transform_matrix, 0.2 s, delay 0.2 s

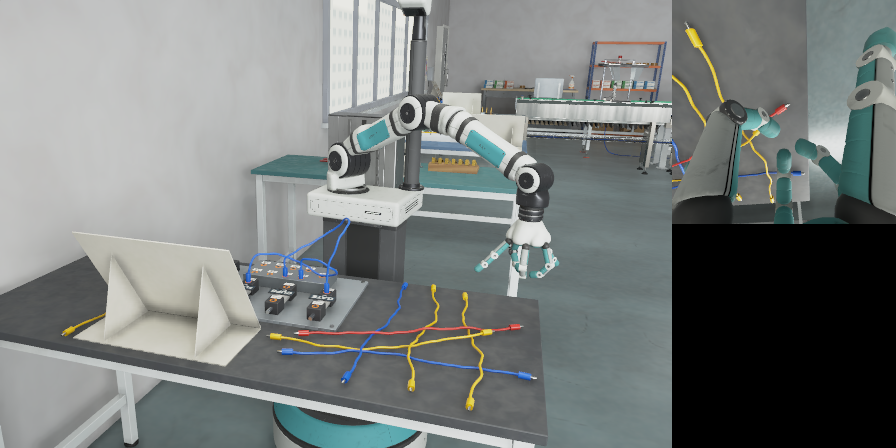R 365 625 965, 0 0 -100, 80 60 0, 26, tips 0 -21 133, 111 -36 131, 13 17 133, -12 17 133, -111 -36 131. Base. Camera 1792 744 1499, -87 -40 -29, -42 91 1
matrix: -0.601 0.799 0.002 0.365 0.799 0.601 0.000 0.625 -0.002 0.002 -1.000 0.965; gripper: 0.026; thumb: 0.000 -0.021 0.133; index: 0.111 -0.036 0.131; middle: 0.013 0.017 0.133; ring: -0.012 0.017 0.133; little: -0.111 -0.036 0.131
base: 0.000 0.000 0.000

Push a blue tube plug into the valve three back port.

matrix: -0.601 0.799 0.004 0.365 0.799 0.601 -0.001 0.626 -0.003 0.003 -1.000 0.965; index: 0.114 -0.037 0.128; ring: -0.013 0.017 0.133; little: -0.112 -0.036 0.129
base: 0.021 -0.006 0.000
